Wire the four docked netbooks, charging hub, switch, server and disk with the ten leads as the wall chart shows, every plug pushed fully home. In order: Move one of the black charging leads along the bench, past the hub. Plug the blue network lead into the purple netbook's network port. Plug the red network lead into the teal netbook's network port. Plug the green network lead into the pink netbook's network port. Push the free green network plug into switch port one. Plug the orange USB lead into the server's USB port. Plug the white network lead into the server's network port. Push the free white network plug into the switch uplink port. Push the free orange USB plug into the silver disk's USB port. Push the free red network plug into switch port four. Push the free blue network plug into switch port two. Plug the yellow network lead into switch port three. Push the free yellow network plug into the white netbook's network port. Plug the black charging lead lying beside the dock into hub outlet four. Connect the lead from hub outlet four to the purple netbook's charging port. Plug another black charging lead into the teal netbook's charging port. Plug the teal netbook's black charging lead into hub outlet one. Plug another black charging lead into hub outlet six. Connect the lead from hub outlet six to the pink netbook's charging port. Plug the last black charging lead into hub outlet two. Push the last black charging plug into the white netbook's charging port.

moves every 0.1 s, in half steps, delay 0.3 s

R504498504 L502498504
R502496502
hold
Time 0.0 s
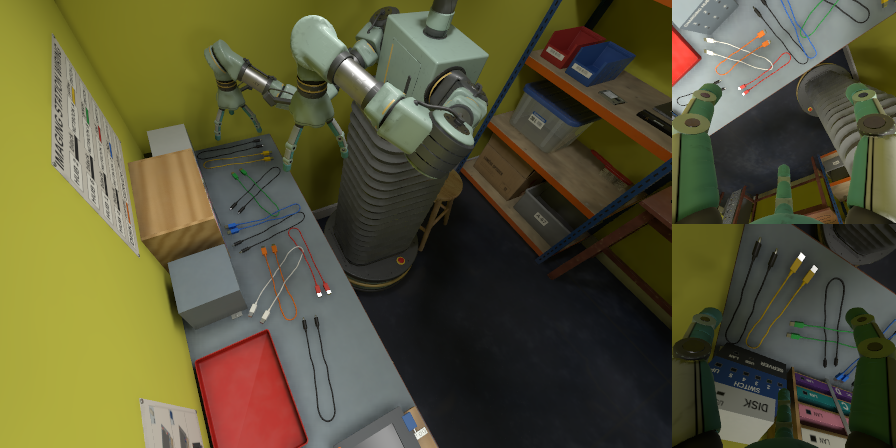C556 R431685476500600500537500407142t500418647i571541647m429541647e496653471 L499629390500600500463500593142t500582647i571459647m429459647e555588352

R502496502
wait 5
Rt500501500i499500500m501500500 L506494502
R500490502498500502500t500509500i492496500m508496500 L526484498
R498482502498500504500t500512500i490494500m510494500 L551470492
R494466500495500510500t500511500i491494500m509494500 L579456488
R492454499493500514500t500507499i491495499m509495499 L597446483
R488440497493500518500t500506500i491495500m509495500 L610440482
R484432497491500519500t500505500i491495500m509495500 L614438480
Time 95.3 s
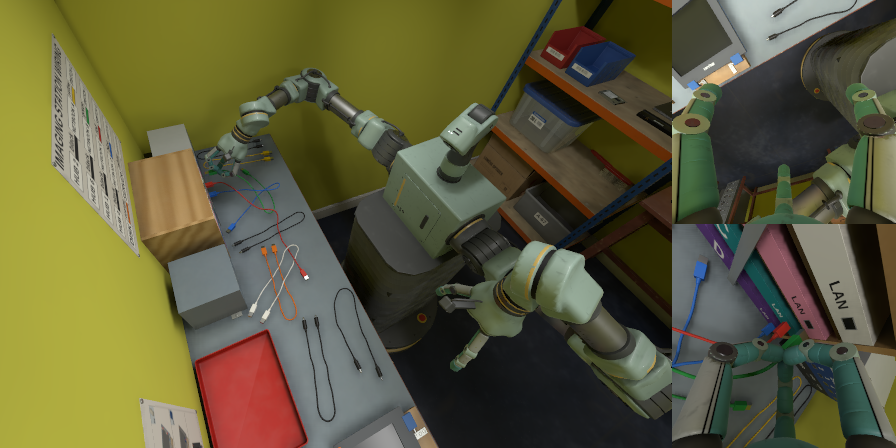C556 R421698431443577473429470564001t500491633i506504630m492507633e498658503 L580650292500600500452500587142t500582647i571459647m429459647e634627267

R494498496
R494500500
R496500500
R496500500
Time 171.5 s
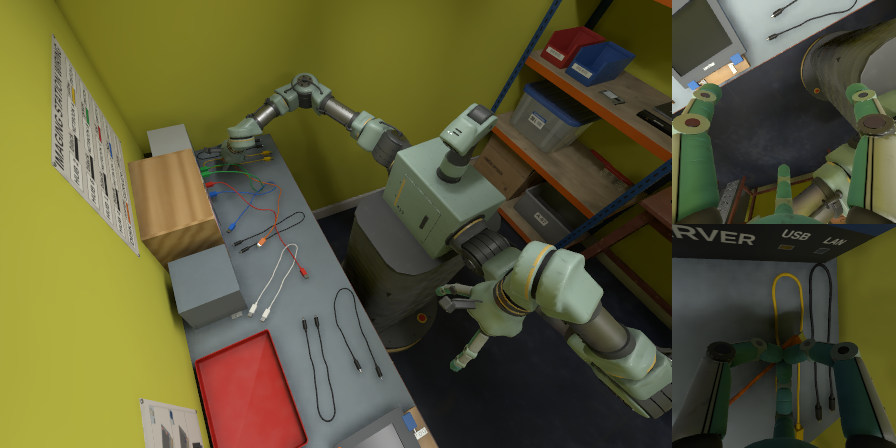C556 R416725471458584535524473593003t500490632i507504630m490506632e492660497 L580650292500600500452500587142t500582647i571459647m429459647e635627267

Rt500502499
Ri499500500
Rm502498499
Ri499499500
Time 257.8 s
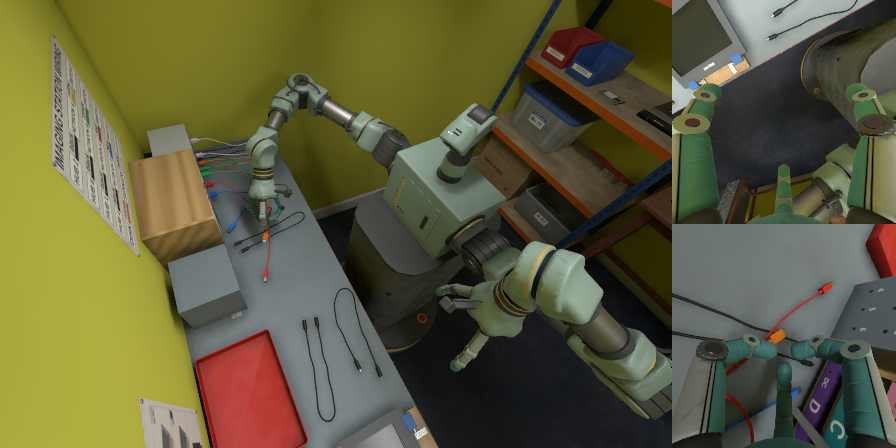C556 R463715393502583445415472455019t500483632i515509632m485509633e488657491 L580650292500600500452500587142t500582647i571459647m429459647e635627267

hold
hold
hold
R500498502
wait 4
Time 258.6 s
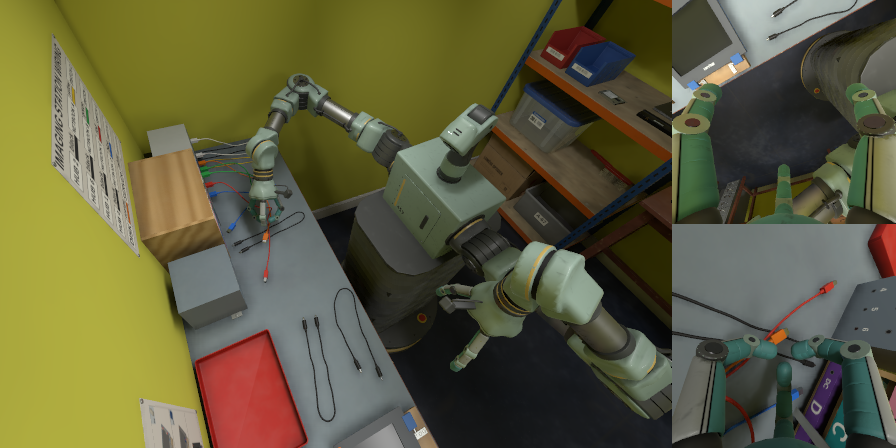C556 R463716393502583445415472455019t500483632i515509632m485509633e488657491 L580650292500600500452500587142t500582647i571459647m429459647e634627267

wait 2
R501514482502508500500t500498500i502501500m498501500
R498528466502514500500e479494464
R499542454502520500500
R499544454502522500500
R501544464500518500500
R500540474500514500500
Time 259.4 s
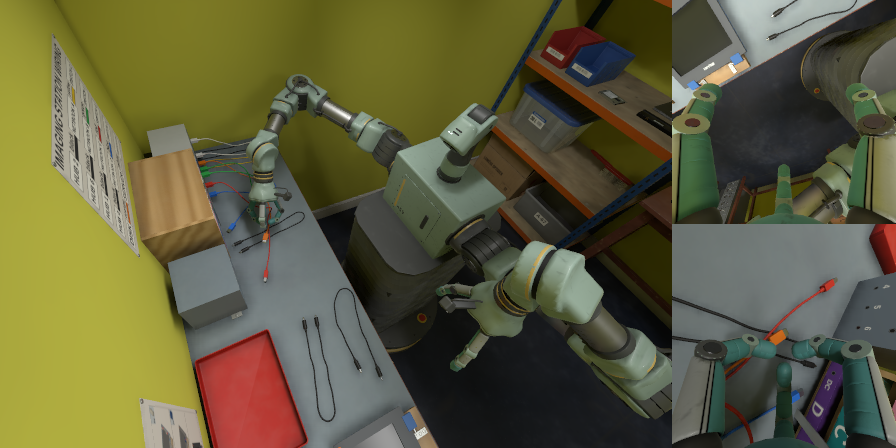C556 R463717392501583445414472456020t500482632i515509632m484509633e487657489 L580650292500600500452500587142t500582647i571459647m429459647e634627267

R501534486
R500526494
R502516500
hold
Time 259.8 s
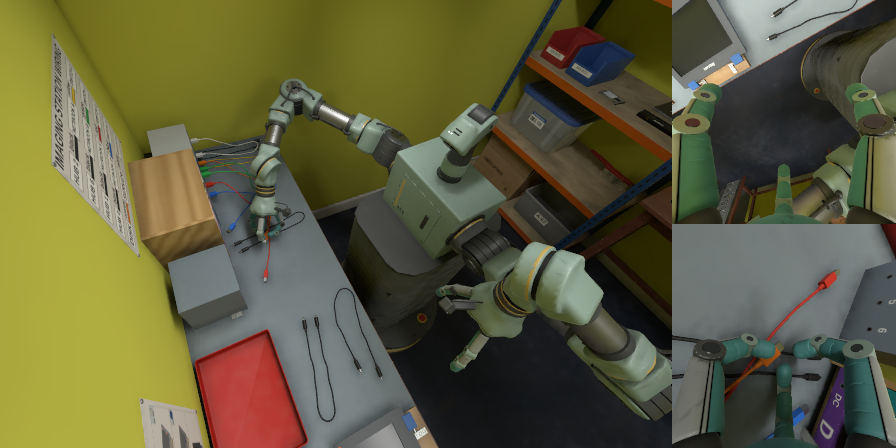C556 R462726385495584446410473466023t500481632i517510632m483510633e483658482 L580650292500600500452500587142t500582647i571459647m429459647e634627267

hold
R502500500t500504500i497498500m503498500
Rt500505500i496497500m504497500
Rt500500501i500499500m500499500
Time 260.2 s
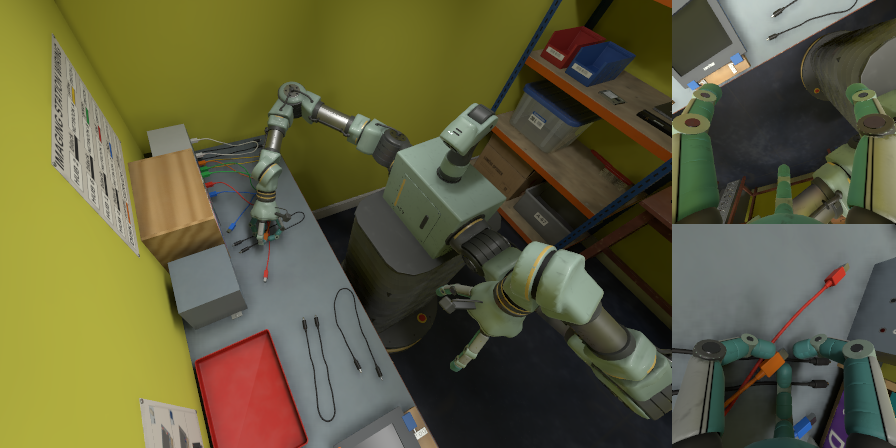C556 R462729384494584446409473468023t500481632i517510632m483510632e482659481 L580650292500600500452500587142t500582647i571459647m429459647e634627267

Rt500502499i497498498m504497498
R502496500t500503498i496498497m505496496
R502486500500498500500
R506472500500494500500m505496497
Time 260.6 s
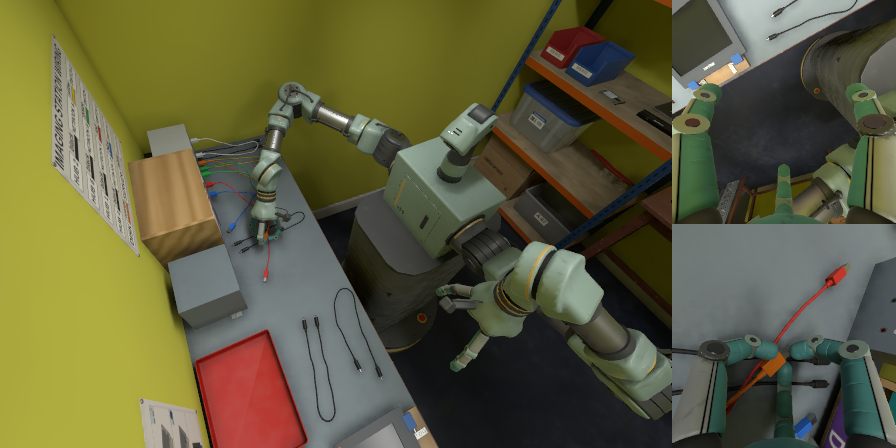C556 R462729384494584446409473468018t500484633i514508632m485510633e482660481 L580650292500600500452500587142t500582647i571459647m429459647e634627267

R522460502500486500500
R544456501500478500500
R566468503500468500500
R582482502500462500500
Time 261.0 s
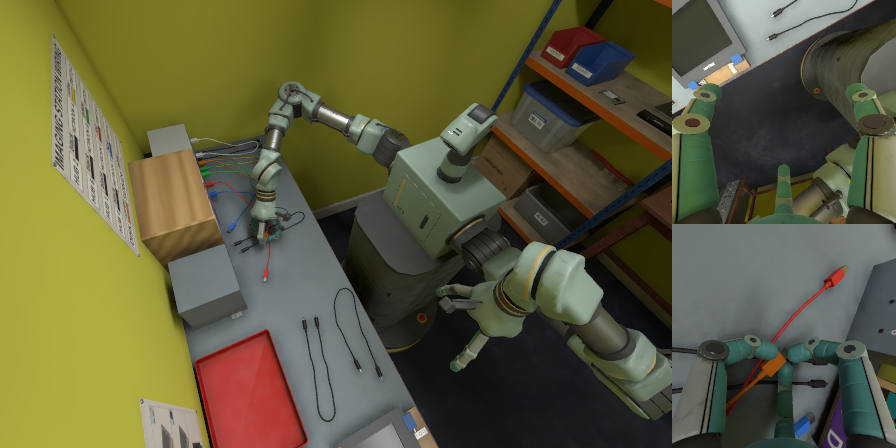C556 R462728384495584446410473467014t500484632i511506630m486510632e482659481 L580650292500600500452500587142t500582647i571459647m429459647e634627267

R588494502498460500500
R586504502500460500500e498500496
R570520501500464500500e495504492
R550534502500470500500
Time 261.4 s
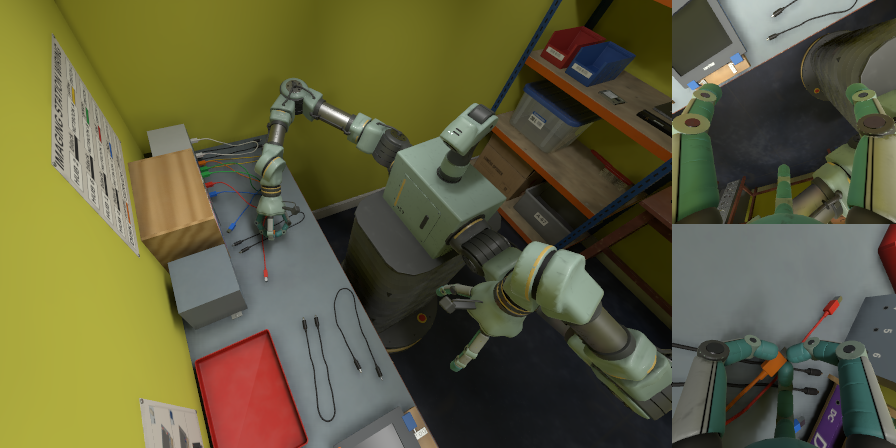C556 R471723384503584446416473453014t500484632i510506630m487510633e483657483 L580650292500600500452500587142t500582647i571459647m429459647e634627267

R530540500500480498500
R516536501m502497498
R506524500t500501499m501499499
Rt500499500i501500500m499500500
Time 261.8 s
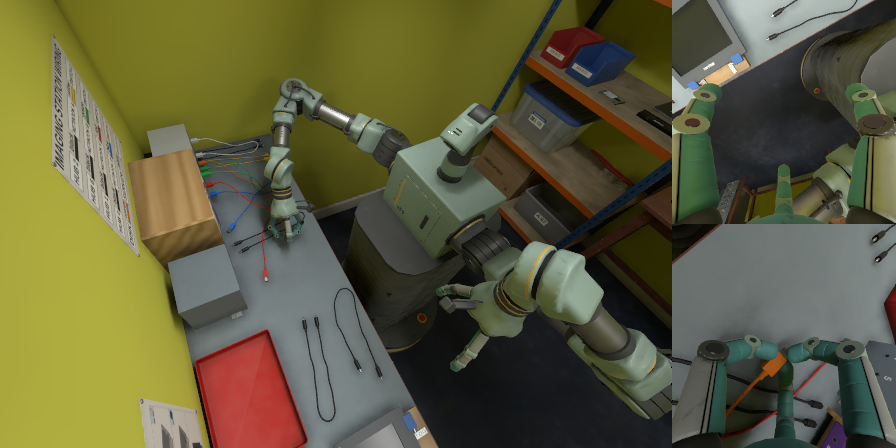C556 R482724384513584448426473438014t500484632i510506630m487510633e483658482 L580650292500600500452500587142t500582647i571459647m429459647e634627267

Rt500497500i502501500m498501500
hold
hold
R502498502
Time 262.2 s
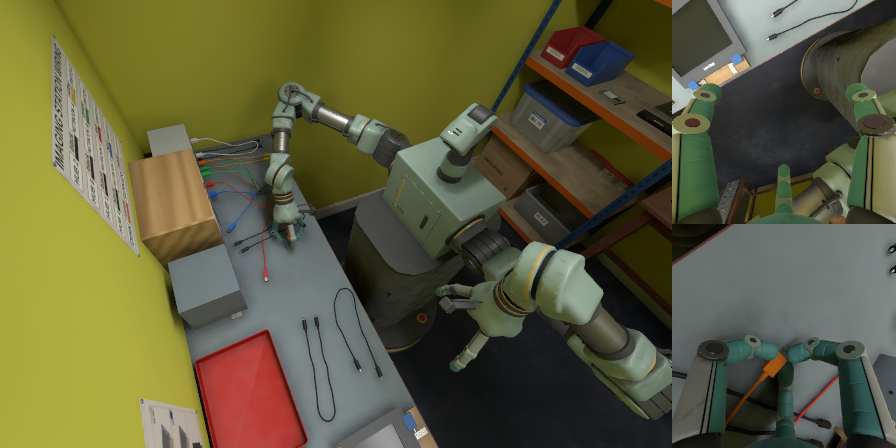C556 R485730384517584449430473434014t500484632i510506630m486511633e482660481 L580650292500600500452500587142t500582647i571459647m429459647e634627267

R502484504t500498501m499500500
R500468506
R497450518i502501501
R492440531i503502501m499499500
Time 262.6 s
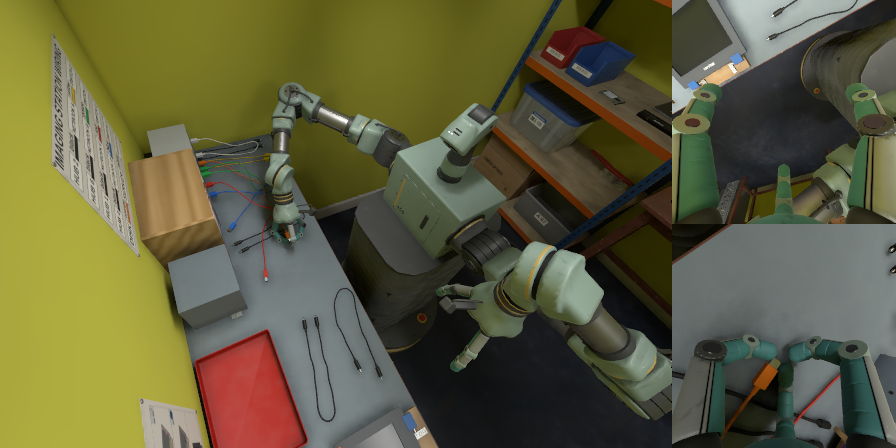C556 R485730384517584449430474434017t500483631i512507630m485511632e482660481 L580650292500600500452500587142t500582647i571459647m429459647e634627267

R489442541i503502502
R489450541m499499500
R489462537i502501501
R492472527i501501501
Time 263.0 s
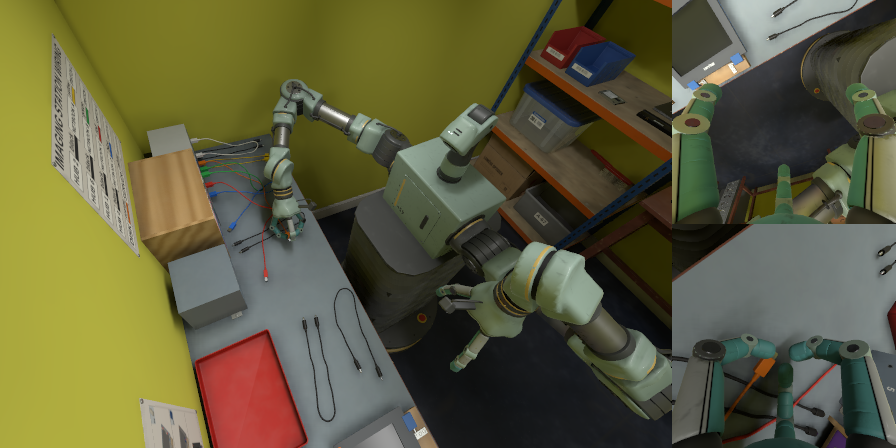C556 R484724386517584449430474434020t500481632i514508630m484511632e484658484 L580650292500600500452500587142t500582647i571459647m429459647e634627267

R495480518
hold
R502494504
hold
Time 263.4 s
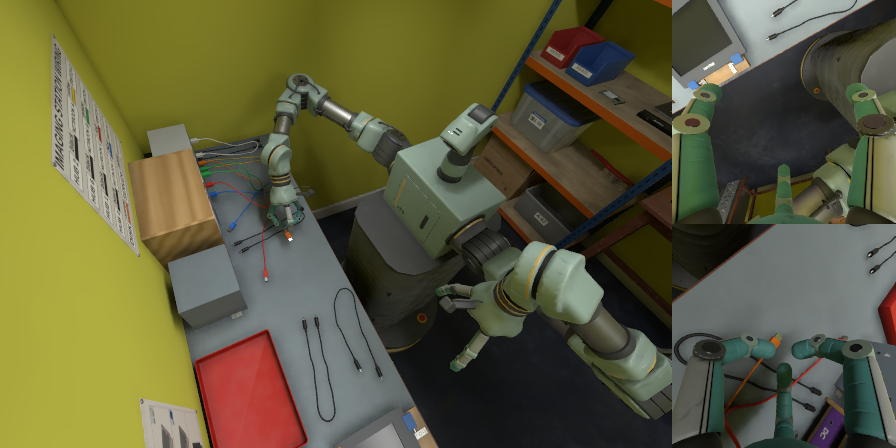C556 R482717392517584448430473434022t500481632i516509632m484510633e488657491 L580650292500600500452500587142t500582647i571459647m429459647e634627267

Rt500502499i497498498m503498498
Rt500502500i499499500m502499500
Rt500502499i498499499m502498499
Rt500503499i497498498m503498498
Rt500500501i499500500m501499500
Rt500502500i497498499m503498499
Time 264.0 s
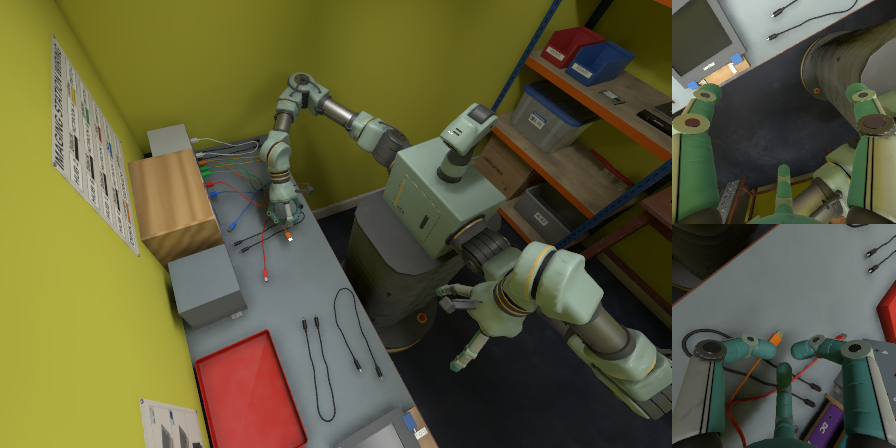C556 R482716393517584449430473434019t500482632i515508632m485509632e489657491 L580650292500600500452500587142t500582647i571459647m429459647e634627267

Rt500499501i502501502m498501502
hold
hold
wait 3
R503516490t500498500i502501500m498501500
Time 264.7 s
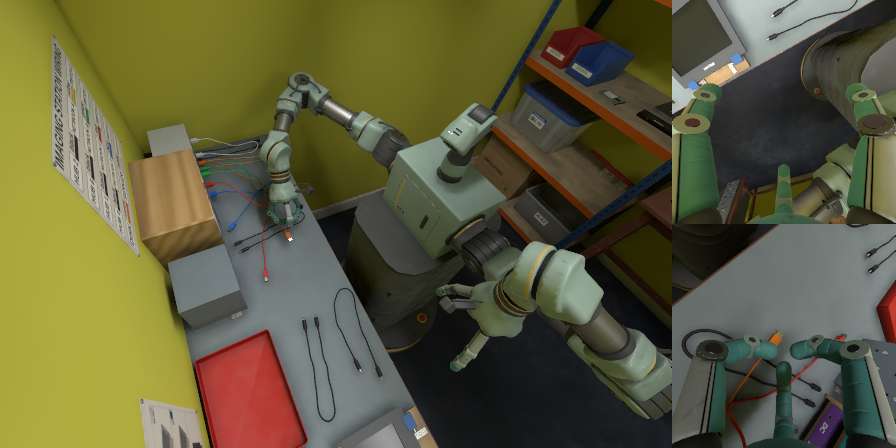C556 R482716393517584449430473434018t500483632i515508632m485508633e489657491 L580650292500600500452500587142t500582647i571459647m429459647e634627267

R504534478498502502500e484504475
R504550470
R504554470498504502500
R504552478
R503544486
R503536492
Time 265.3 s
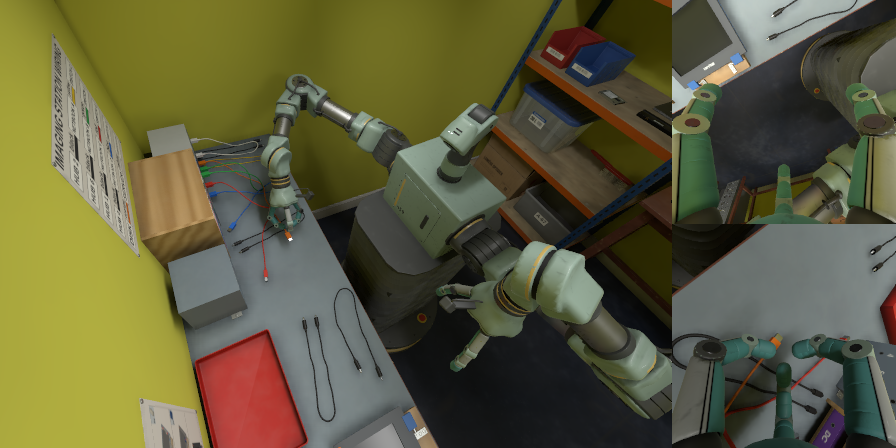C556 R482721390516584448430473434022t500481632i516509632m484509633e487657489 L580650292500600500452500587142t500582647i571459647m429459647e634627267

R502526498
R498516506
R493506514
R488506521
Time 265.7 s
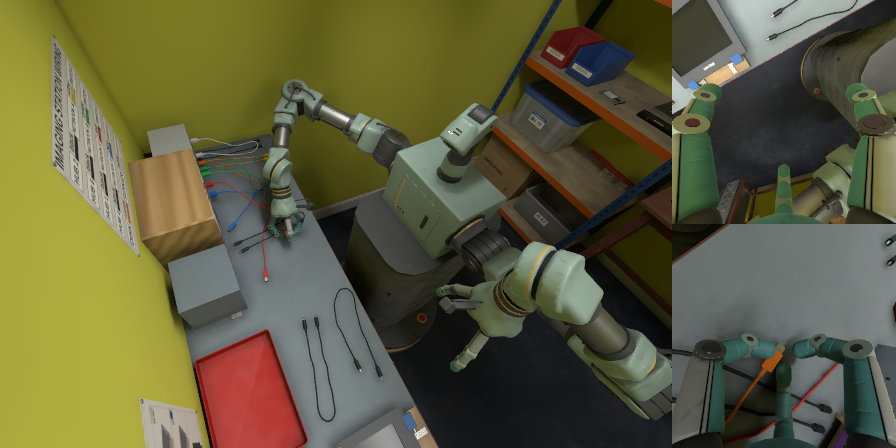C556 R483729387515584448429472435022t500481632i516509632m483509633e484660485 L580650292500600500452500587142t500582647i571459647m429459647e634627267

R486506525t500499501
R486506527
R488506527t500498502
R490506521t500497502
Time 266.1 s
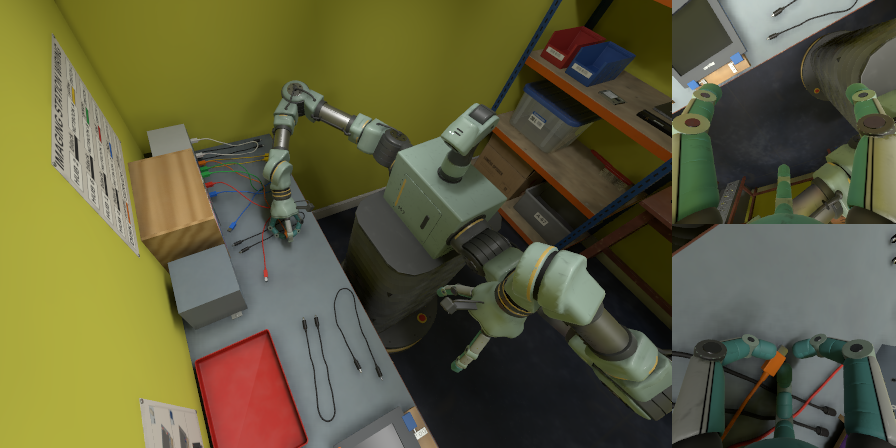C556 R482730388515584448429472435021t500482632i516509632m484510632e485661486 L581650292500600500452500587142t500582647i571459647m429459647e634627267

hold
Rt500496502
Rt500502501i497498500m502497500
Rt500504501i496498500m503497500
